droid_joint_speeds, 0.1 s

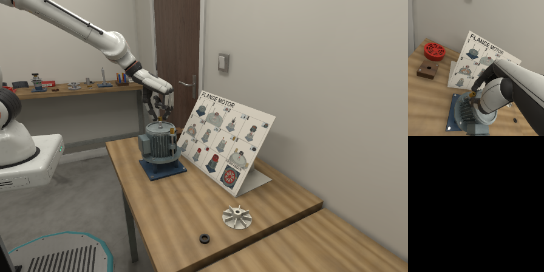R joints 0 -5 125 -20 26 13, 584 5 197, 2 0 -100, 99 -14 2, 7, tips 17 46 176, 27 86 178, 10 63 99, -13 58 89, -31 58 80. Torso joints 504. Base. Camera 459 -889 512, 30 86 -41, 95 -32 3

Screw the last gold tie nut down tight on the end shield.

[0.00, 0.00, 0.00, 0.00, 0.00, 0.00, 1.00, -0.022, 0.021, 0.002, 0.020, -0.019, 0.004, 0.000, 0.000, 0.000, 0.000, 0.000, 0.000, 0.000, 0.000, 0.000, 0.000, 0.000, 0.000, 0.00]
